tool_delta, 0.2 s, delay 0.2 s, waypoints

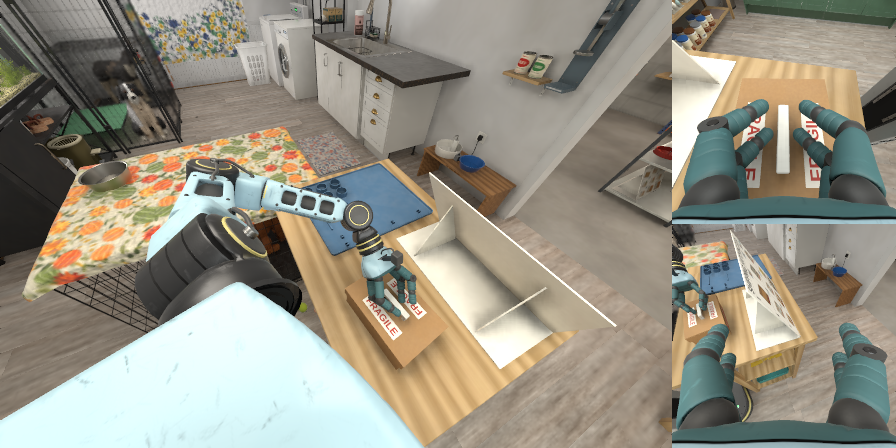R 510 316 -38, -9 49 87, 100 2 9, 112, tips 19 -66 131, 19 66 131, -19 66 131, -19 -66 131. L 143 505 201, 45 59 -67, -83 -1 -56, 30, tips 18 23 132, 19 -24 131, -19 -20 132, -19 19 132. Base. Head 52 49. Camera 618, 0 75 66, 100 0 0

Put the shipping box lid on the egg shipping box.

R500500501 L505500496500501500505t500505500i500496500m500494499r500507499 B500500500 E498500
